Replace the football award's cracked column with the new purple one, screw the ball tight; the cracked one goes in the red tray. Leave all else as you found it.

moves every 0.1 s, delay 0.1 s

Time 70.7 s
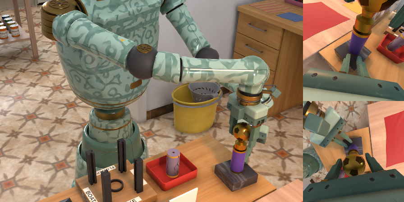C531 R570667475500600499561499421070e498608479 L573695481463559428411500546020e556654583

R500500500501443501500
R501501499500443500500
R501501499500443500500
R500500499500443500500
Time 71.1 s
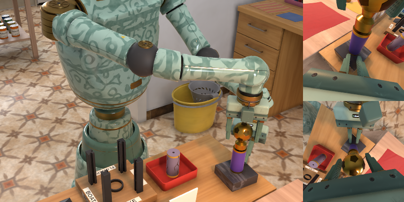C531 R570667475500600500600500492070e498606479 L573695481463559428411500546020e556654583

R500500499500443501500
R501500499500443501500
R501501500501443501500
R500501500501443500500
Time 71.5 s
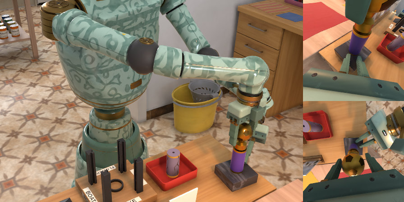C531 R570667475500600499573500569070e498604479 L573695481463559428411500546020e556654583

R500500500500443500500e499500498
R501500499500443500500
R501501500500443501500
R501500499500443501500
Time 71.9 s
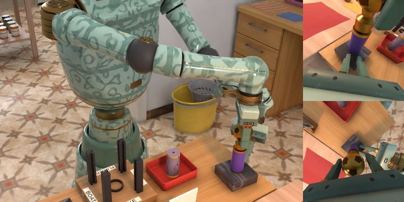C531 R570667475500600500498500600070e498603478 L573695481463559428411500546020e556654583

R500500499501443501500
R500501499501443500500
R501501500500443500500
R501500500500443501500
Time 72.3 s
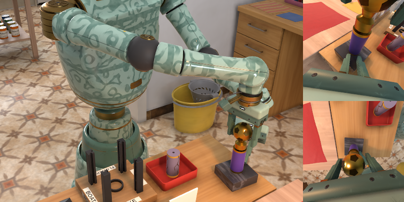C531 R570667475500600500424500565070e498602479 L573695481463559428411500546020e556654583

R501500500500443501500
R500500499501443501500
R500501499501443501500
R500500499500443500500
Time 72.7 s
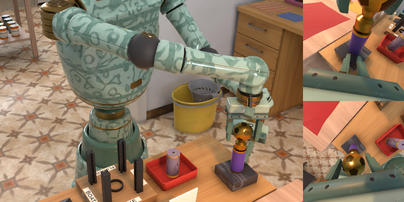C531 R570667475500600500401500488070e499600479 L573695481463559428411500546020e556654583

R501500500500455500500
R501500500500478500500
hold
hold
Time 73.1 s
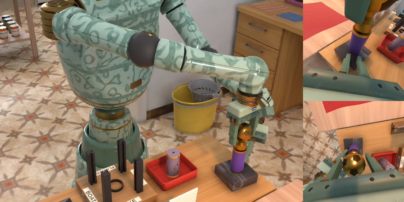C531 R570667475501600500419500441070e499599479 L573695481463559428411500546020e556654583

R500501499500500500474
hold
hold
R501500500500500501500
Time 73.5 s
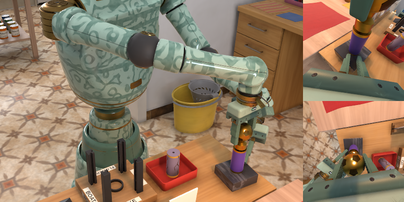C531 R570667475501600500420501441054e498599479 L573695481463559428411501546020e556654583

R501501500500512501500
R500501500500535500500
R500501500500551500500
R501501500500557500500
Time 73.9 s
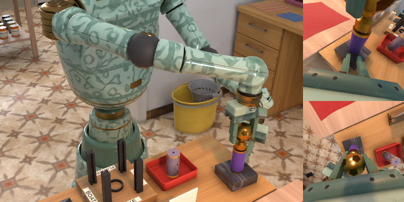C531 R570667475501600500405500469054e498600479 L573695481463559428411500546020e556654583

R501501500500557500500e500507500
R501501500500557500500
R501501500500557499500
R501501500500557499500
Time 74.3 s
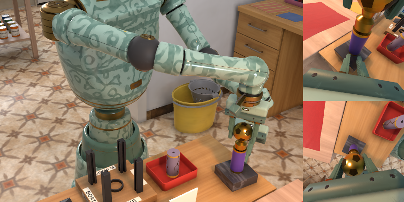C531 R570667475500600500413500550054e499601479 L573695481463559428411500546020e556654583

R501501500500557499500
R501501500499557499500
R501501500499557499500
R501501500499557499500
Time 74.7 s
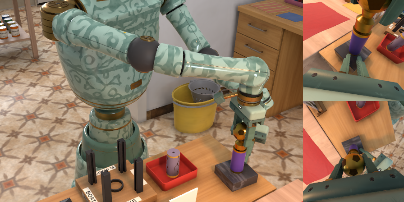C531 R570667475500600500479499598054e499602479 L573695481463559428411501546020e556654583

R501501500499557499500
R501501500499557499500
R501501500499557500500
R501501500499557500500
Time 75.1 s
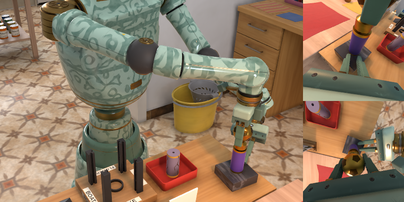C531 R570667475500600501558499581054e498604478 L573695481463559428411500546020e556654583

R501501500499557500500
R501501500499557500500
R501501500499557500500e500507502
R501501500499557500500
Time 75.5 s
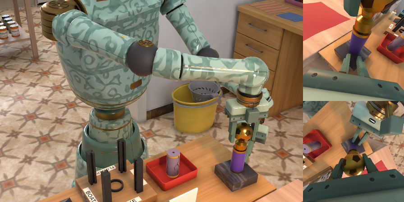C531 R570667475501600500599499511054e498605478 L573695481463559428411501546020e556654583

R501501500499557500500
R501501500500557500500
R501501500500557500500
R501501500500557500500
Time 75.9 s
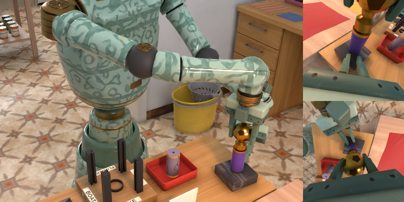C531 R570668475500600500575500434054e498607479 L573695481463559428411500546020e556654583

R501501500500557499500
R501501500499557499500
R501501500499545500500
R501500500499523500500
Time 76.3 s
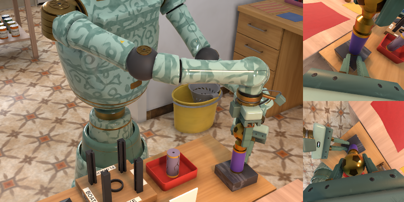C531 R570668475500600500503500400054e498609479 L573695481463559428411500546020e556654583

hold
hold
hold
hold
R501500500499499500516
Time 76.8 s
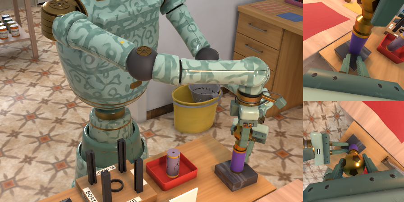C531 R570668475500600500491500400054e498610479 L573695481463559428411500546020e556654583

hold
hold
hold
R501501499500488500500
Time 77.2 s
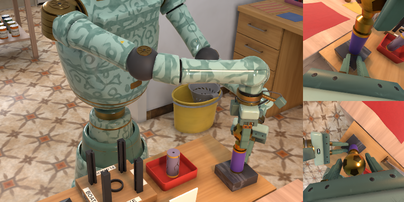C531 R570667475500600500491500400070e498609479 L573695482463559428411500546020e556654583

R501501499500465500500
R500500499500449500500
R500500499500444501500
R500500499501443501500
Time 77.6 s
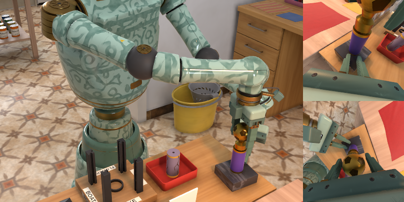C531 R570667475501600499543499410070e498608479 L573695481463559428411500546020e556654583

R501500500501443501500
R501500499500443500500
R500501500500443500500
R500501499500443501500e500500500
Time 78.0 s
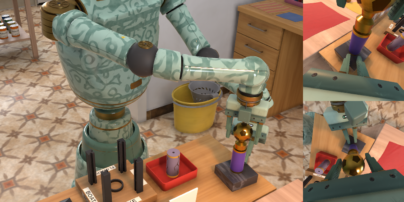C531 R570668475500600500596500472070e498606479 L573695481463559428411500546020e556654583

R501500499500443501500
R501500500500443500500
R501500500500443500500
R500500499501443501500
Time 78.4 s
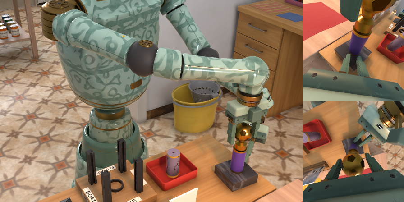C531 R570667475500600499585500552070e498605478 L573695481463559428411500546020e556654583

R500501499501443501500
R501501500500443500500
R501500499500443500500
R500500499500443501500
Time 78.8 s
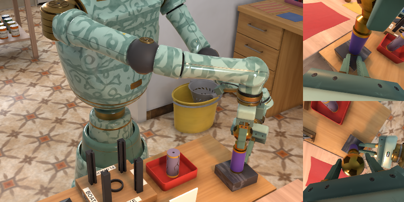C531 R570668475500600500518500598070e498603478 L573695481463559428411500546020e556654583

R500500500500443501500
R501500500501443500500
R501500499501443500500
R500501499500443501500
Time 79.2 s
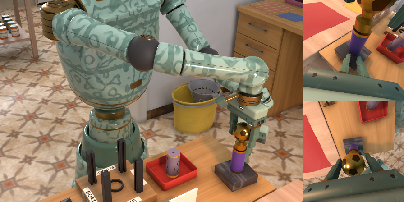C531 R570667475500600500440500580070e498602478 L573695481463559428411500546020e556654583

R500501500500443501500
R501500500500443501500
R501500500501443500500
R500500500501455500500
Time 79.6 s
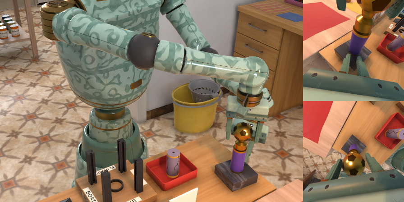C531 R570667475500600499400500509070e499600479 L573695481463559428411500546020e556654583

R500501499500477500500
hold
hold
R500500500500501501474
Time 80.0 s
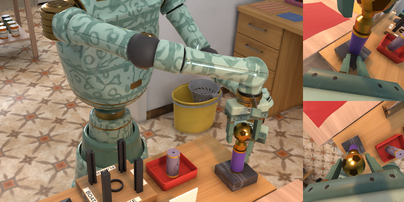C531 R570668475501600500402500478070e499600478 L573695481463559428411500546020e556654583

hold
R501500499500500500500
hold
R501501499500513500500
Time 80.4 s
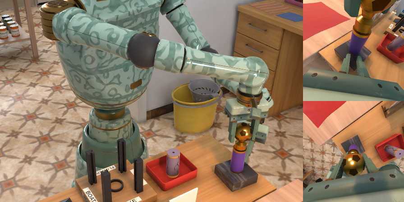C531 R570668475500600500402500478054e499600479 L573695481463559428411501546020e556654583

R501501499500535499500
R501501499500551499500
R501501499500556499500e498506498
R501501499499557499500
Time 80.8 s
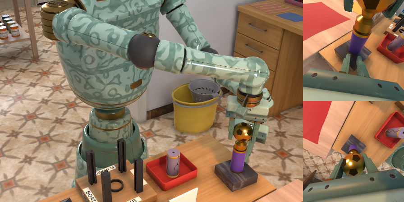C531 R570668475500600500405500531054e499600479 L573695481463559428411500546020e556654583

R501501499499557499500
R501501499499557499500
R501501499499557499500
R501501499498557499500
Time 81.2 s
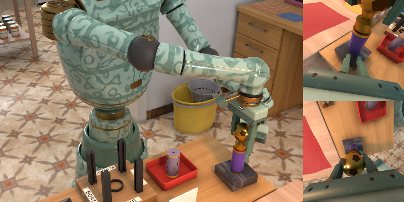C531 R570668475499600501459499591054e499602479 L573695481463559428411500546020e556654583

R501501499498557499500
R501501499498557499500
R501501499498557500500
R500501500498557500500
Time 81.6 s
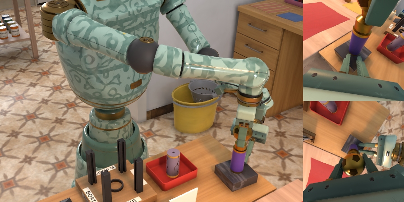C531 R570668475500600501540499592054e498603479 L573695481463559428411500546020e556654583

R500501500498557500500
R500501500499557501500e500507502
R500501500499557501500
R500501500500557501500
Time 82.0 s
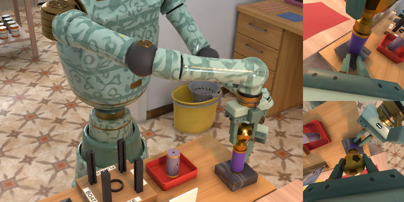C531 R570668475501600500595499531054e497605478 L573695481463559428411500546020e556654583

R501501500500557501500
R501501500500558501500
R501501500500557500500
R501501500500557500500
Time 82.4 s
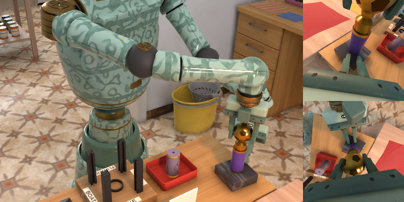C531 R570668475500600500587499450054e498607479 L573695481463559428411500546020e556654583

R501501500500557500500
R501501500500557500500
R502501500500557500500
R502501500500545499500
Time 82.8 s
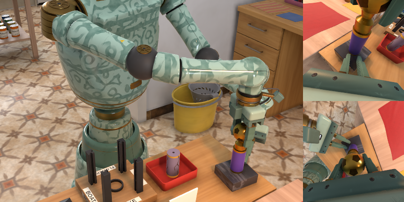C531 R570668475500600500522500402054e498609479 L573695481463559428411500546020e556654583

R502501500500523499500
hold
hold
hold
